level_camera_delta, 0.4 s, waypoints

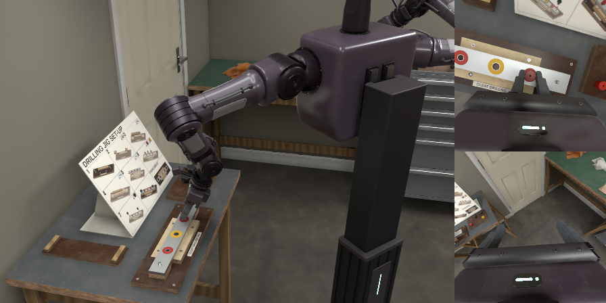R 527 452 1734, -58 66 48, 68 7 73, 110. L -148 897 1247, -42 91 2, 6 0 100, 23. Base. Camera 968, 0 47 88, 100 1 0

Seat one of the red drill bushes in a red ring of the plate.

R500500500 L500506499500500500515 B500500500
